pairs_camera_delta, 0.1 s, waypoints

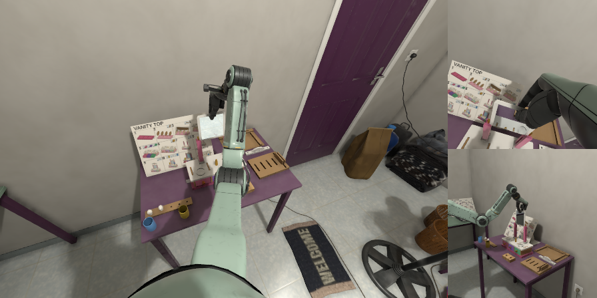R -56 -157 780, -27 71 65, -20 -70 68, 0, tips 20 47 148, 22 67 150, 8 54 76, -13 52 67. Base. Head -23 43. Camera 805, 0 -73 -69

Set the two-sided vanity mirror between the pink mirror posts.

position x=+0 y=+29 z=+27 rotation rx=+0.0 ry=-0.4 rz=-0.3 thumb thumb_x=+1 thumb_y=+11 thumb_z=-3 index index_x=+2 index_y=-10 index_z=-4 middle middle_x=+0 middle_y=+0 middle_z=+0 ring ring_x=+0 ring_y=-1 ring_z=+1 | base forward=-1 left=+0 turn_left=+0.0 | head pan=+0.0 tilt=+0.9
